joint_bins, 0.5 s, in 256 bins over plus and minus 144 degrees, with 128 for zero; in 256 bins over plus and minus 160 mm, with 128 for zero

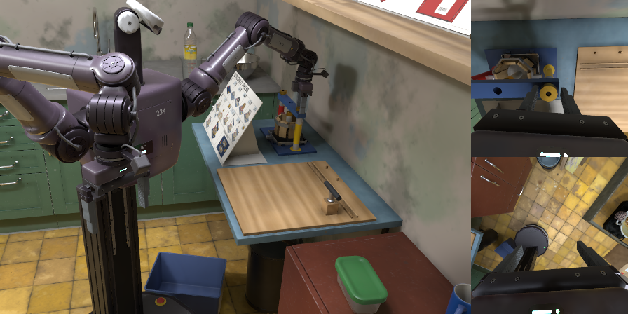R joints -6 143 24 108 -81 54 127, 406 -311 339, 0 0 -100, 0 -100 0, 110. L joints 165 43 96 73 22 61 -18, 157 771 202, 0 0 -100, 73 -68 0, 45. Torso joints 720. Base. Camera 1022 -732 842, -55 70 -46, 77 64 5

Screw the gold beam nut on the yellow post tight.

128 128 128 128 128 128 128 255 128 128 129 128 126 128 183 104 128 128 128 128
